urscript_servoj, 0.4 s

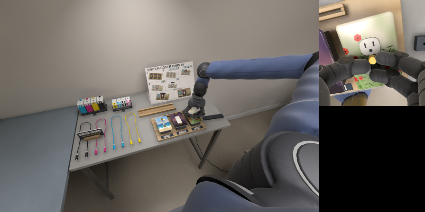R joints 95 82 -114 113 -72 -7 -120, 549 -599 921, 1 1 -100, -51 -86 -1, 2, tips 0 -14 158, 15 15 160, -15 7 158. Torso joints 815. Base. Head -32 43. Camera 125 -54 1636, 62 -38 -69, -53 -85 0
servoj([1.6573, 1.4252, -1.9840, 1.9667, -1.2527, -0.1188, -2.0870])
rq_move(252)
set_thumb([0.000, -0.014, 0.158])
set_index([0.015, 0.015, 0.160])
set_middle([-0.015, 0.007, 0.158])
set_torso([0.815])
set_base([0.000, 0.000, 0.0000])
set_head([-0.5572, 0.7503])

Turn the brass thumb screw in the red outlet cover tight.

servoj([1.6279, 1.4204, -1.9522, 1.9630, -1.2562, -0.1205, -1.6885])
rq_move(255)
set_thumb([0.000, -0.008, 0.155])
set_index([0.015, 0.006, 0.157])
set_middle([-0.015, 0.004, 0.158])
